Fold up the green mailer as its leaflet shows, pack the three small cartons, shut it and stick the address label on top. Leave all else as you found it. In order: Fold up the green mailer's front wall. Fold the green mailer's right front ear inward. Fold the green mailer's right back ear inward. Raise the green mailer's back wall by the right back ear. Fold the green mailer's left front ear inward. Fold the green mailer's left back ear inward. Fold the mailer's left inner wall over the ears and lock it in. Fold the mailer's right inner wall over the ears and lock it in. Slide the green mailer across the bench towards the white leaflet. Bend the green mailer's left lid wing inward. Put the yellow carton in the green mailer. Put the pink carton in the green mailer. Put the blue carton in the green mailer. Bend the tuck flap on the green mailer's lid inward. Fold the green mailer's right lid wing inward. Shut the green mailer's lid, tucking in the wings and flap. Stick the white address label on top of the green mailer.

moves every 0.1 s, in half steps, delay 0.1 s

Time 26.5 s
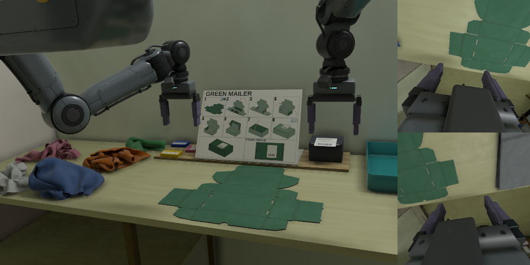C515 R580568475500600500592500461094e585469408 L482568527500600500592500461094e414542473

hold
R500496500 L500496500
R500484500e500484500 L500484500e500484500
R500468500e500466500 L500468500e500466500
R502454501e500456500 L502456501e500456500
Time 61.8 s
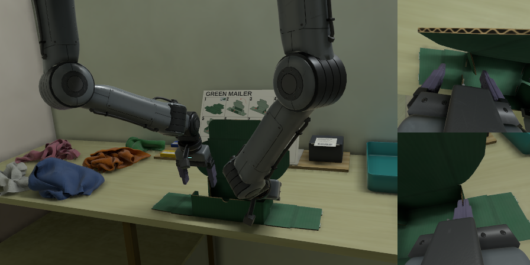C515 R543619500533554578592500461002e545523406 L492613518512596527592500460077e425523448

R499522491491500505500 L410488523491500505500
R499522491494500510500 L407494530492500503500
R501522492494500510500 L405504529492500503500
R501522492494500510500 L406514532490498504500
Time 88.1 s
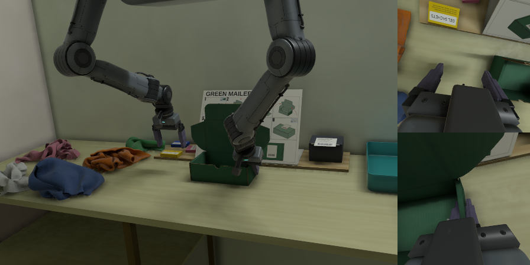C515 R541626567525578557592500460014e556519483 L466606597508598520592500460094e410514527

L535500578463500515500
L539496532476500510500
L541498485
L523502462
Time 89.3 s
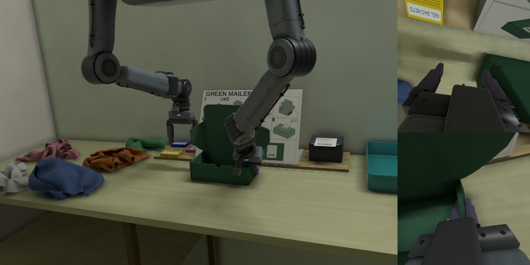C515 R541626567524578558592501460014e556519483 L477605599496599491592500461094e421521541

L523498477
L514498488
L504498495
hold
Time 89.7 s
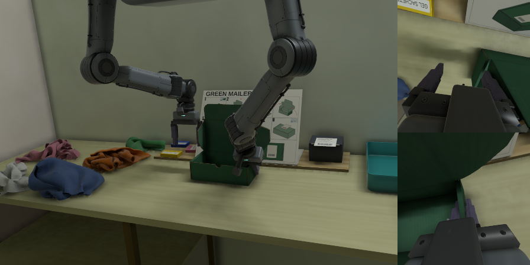C515 R541626567524578558592501461014e556519483 L481605594496599491592500461094e421521541

hold
R498500499500500500500
hold
hold
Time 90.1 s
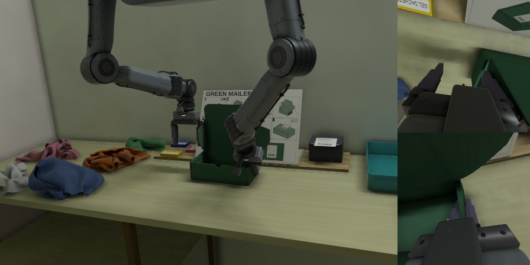C515 R542626566524578557592501460014e556519482 L481605594496599491592500461094e421521541

hold
hold
hold
hold
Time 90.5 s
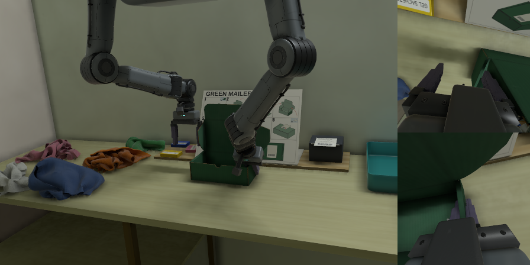C515 R541626567524578558592501460014e556519483 L481605594496599491592500461094e421521541

R500500500500500500540 L479502513505502498500
R500500500500500500540 L456504527513502495500
R497500501500500500540 L436506543519500491500
R498500499500500500540 L431508556522502490500
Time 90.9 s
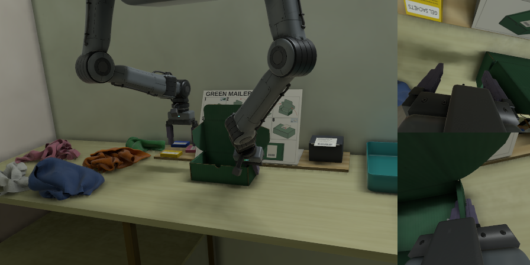C515 R541626567524578558592501461014e556519483 L475605598499600497592500460094e418520539

R501502498501500498540 L443516578524502490500
R500504496503500497540 L461524598526502489500
R499502493503500497533 L472528608524502489500
R498496488 L475530605522502490500
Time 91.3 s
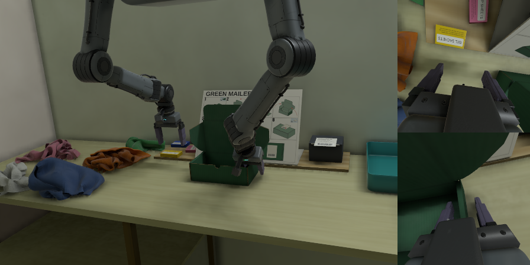C515 R541626567525577559592500461054e555519483 L464609617507599515591500459094e417519535

R497478486 L482526590518500493500
R498458488 L487518568516500494500
R500440485 L493510536
R505430478 L498504510
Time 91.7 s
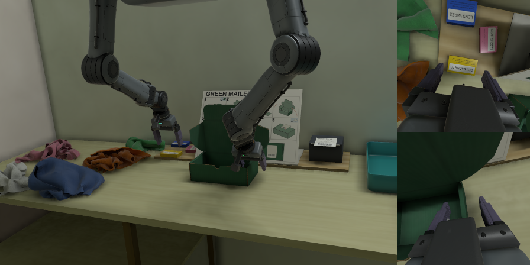C515 R541619564525577559592500461071e557517478 L460614634513595528591500458094e421522544

R525430471
R550436469503502499500e559462458
R570446469
R579456468503500499500
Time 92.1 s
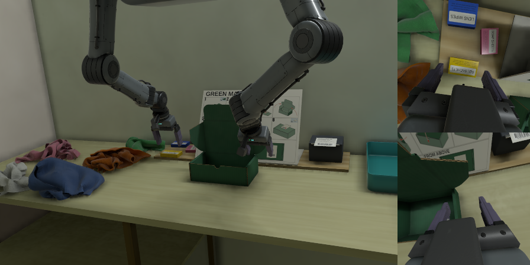C515 R548604558526576559592500460071e567510468 L460615635513595528591500458094e421522545

R581460467503500497500
R580462469503500497500 L500500500
R568468472503500499500
R552476479
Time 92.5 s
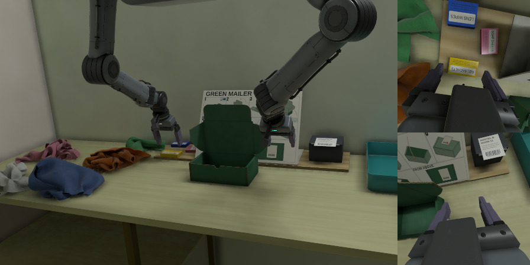C515 R565595550527575561592500460071e582499461 L460615635513595528591500458094e421522545

R528488490
hold
hold
R498500499
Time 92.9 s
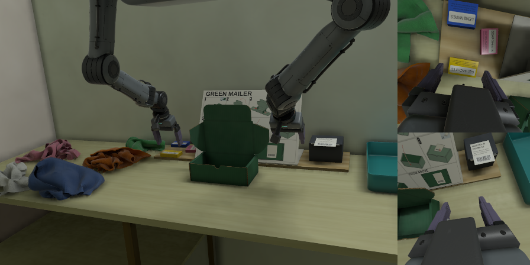C515 R570593548527575561592500460071e588493460 L460615635513595528591500458094e421522545

hold
R500500500
L500508500
L500520500
L500528500502498501500
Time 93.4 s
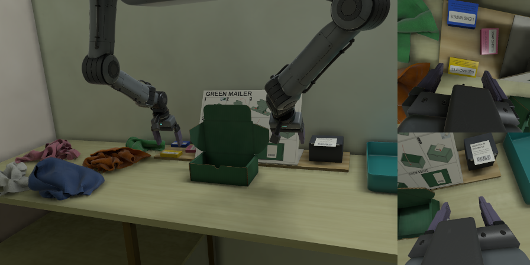C515 R570593548527575561592500460071e588494460 L460615635513595528591500458094e421522545

L501530498
L501530498500498500500
L500526500
L500522500
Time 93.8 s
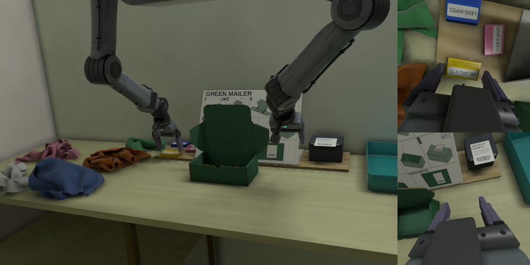C515 R570593548527575561592500460071e588494460 L460622635512595529591500459094e422523548

L501520498
L500516500
hold
hold
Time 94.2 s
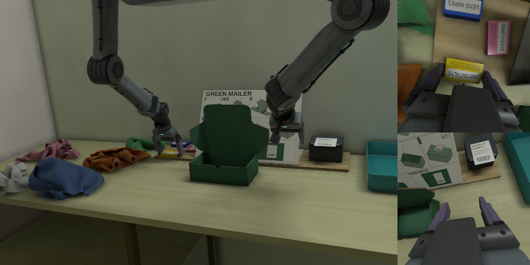C515 R570593548527575561592500460071e588494460 L460626635512595528591500459094e423523550

hold
L501500498
hold
hold
L501500498
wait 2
L502500501
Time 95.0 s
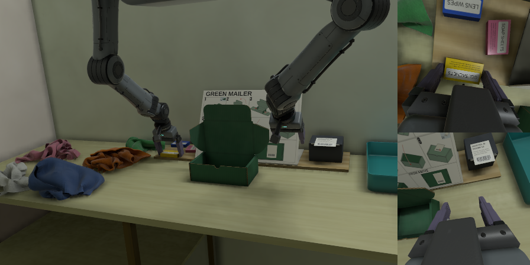C515 R570593548527575561592500460071e588494460 L460626634512595528591500459094e423523550

hold
L500500500500500500497
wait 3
L500500500500500500497
hold
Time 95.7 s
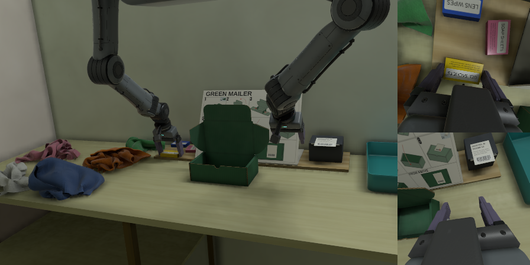C515 R570593548527575561592500460071e588494460 L460626634512595528591500459091e423523550

L500500500500500500497
hold
L500500500500500500497
hold
L500498500
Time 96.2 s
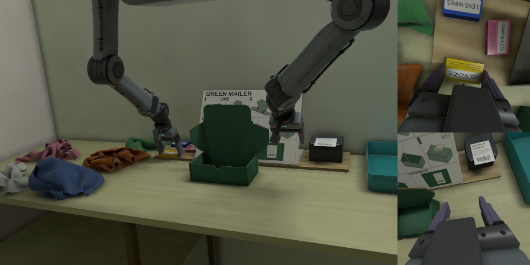C515 R570593548527575561592500460071e588494460 L460626634512595528591500459084e423523550

L500484500
L501466498
L498452488
L495446470
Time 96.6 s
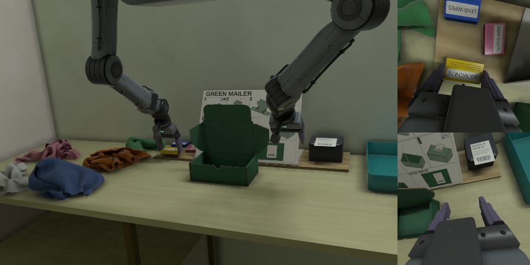C515 R570593548527575561592500460071e588494460 L460621634512595529591500459084e422523548

L493458440
L489474413
L488482399
L488482399
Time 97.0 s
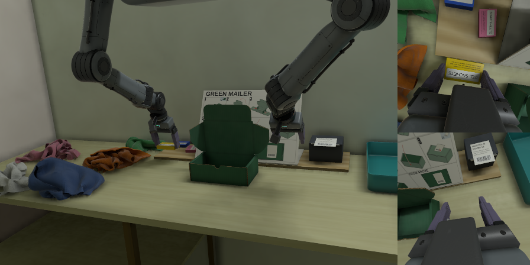C515 R570593548527575561592500460071e588494460 L458613619512595528591500459084e417519534

L489482402
L489484402
L502486403
L522486407
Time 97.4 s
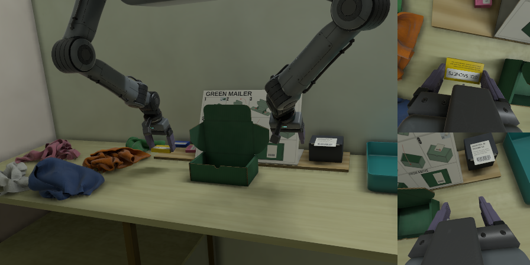C515 R570593548527575561592500460071e588494460 L456609597512595528591500459084e410509518

L552492424
L576496443
L590498456
L593500459
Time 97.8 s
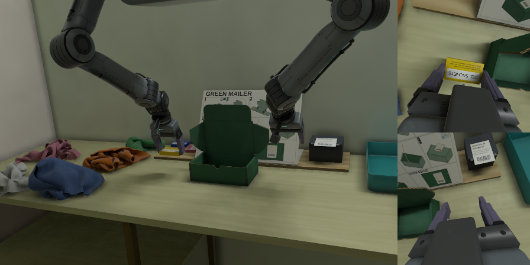C515 R570593548527575561592500460071e588494460 L469607581513595529591500459084e413504509

L593502459
L595500460e553516507
L594500462e533526529
L592500463e532530537
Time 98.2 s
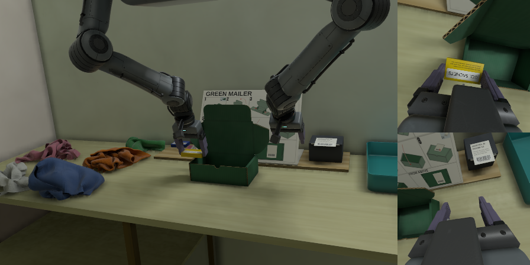C515 R570593548527575561592500460071e588494460 L490607572512595529591500459084e425507509

L590504466e538530544
L589508474e540532554
L566522504e534534564
L540540530e530530558
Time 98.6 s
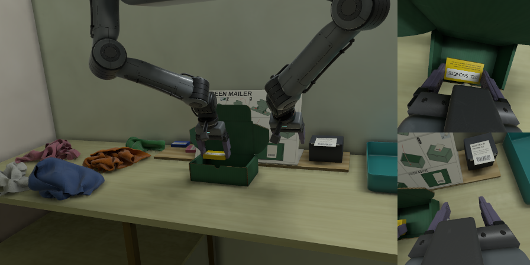C515 R570593548527575561592500460071e588494460 L509609566512595529591500459084e433514519

L517558527e524522547
L507566509e516516544
L499564502e515512537
L499552502e518506525
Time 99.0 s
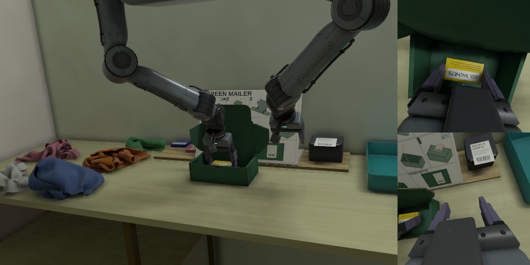C515 R570593548527575561592500460071e588494460 L513622570512595529591501460084e439519531

L501534498e513504516
L500518500e503504512
L497508501e500504506
Le499500502
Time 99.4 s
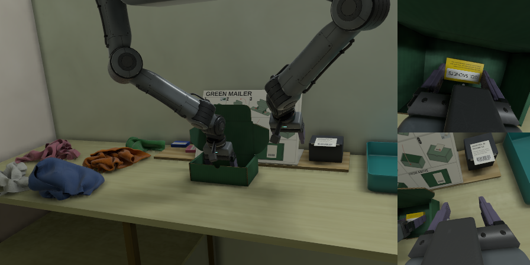C515 R570593548527575561592500460071e588494460 L513629571512595529591500460084e442520535

hold
hold
L500500500500500500510
hold
hold
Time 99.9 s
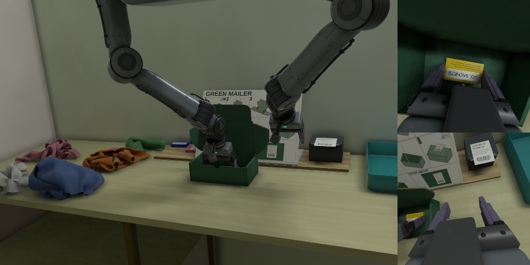C515 R570593548527575561592500460071e588494460 L513629571512595529591500459085e442520536

hold
L501496498
L498476495
L492452488
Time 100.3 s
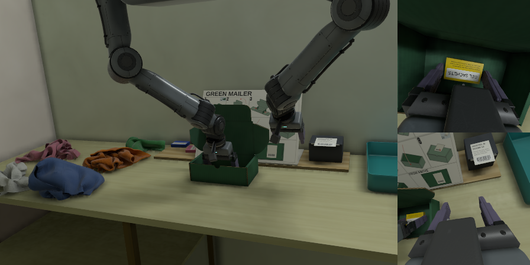C515 R570593548527575561592500460071e588494460 L513627570512595529591500459094e442520535

L487430484
L483418484
L460430498
L429450514e421492493
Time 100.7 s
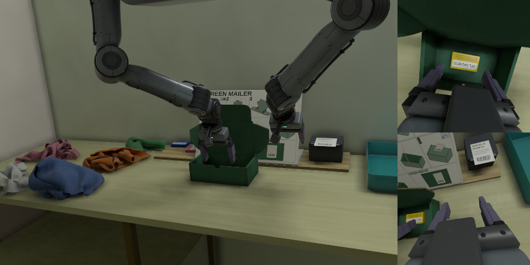C515 R570593548527575561592500460071e588494460 L509612567513595528591500459094e433519530

L405474529e406490502
L392494539500498500500e402484506
L388500544
L388500544
